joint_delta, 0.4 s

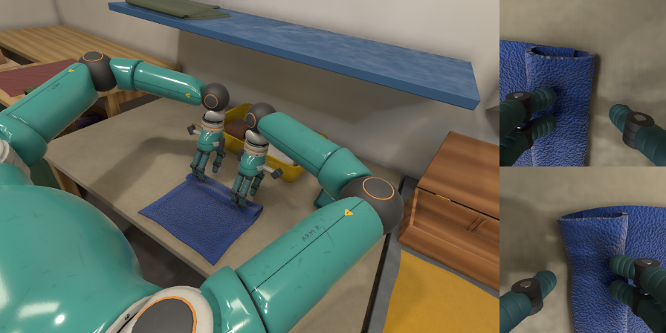R joints 123 53 -77 98 104 -93 -108, 497 -77 833, -11 -1 -99, -99 1 11, 42, tips 0 -30 146, 12 29 147, -12 29 147. L joints 129 53 -86 95 -71 87 68, 505 71 834, -11 0 -99, 99 -1 -11, 42, tips 0 30 145, 12 -29 147, -12 -29 147. Torso joints 314. Base. Camera 55 -318 1342, 68 38 -62, 55 -83 10

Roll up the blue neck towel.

R492500482506489523500501t500500500i500500500m500501500 L484498493507484483504501i500500500m500500500 T501 B500500500
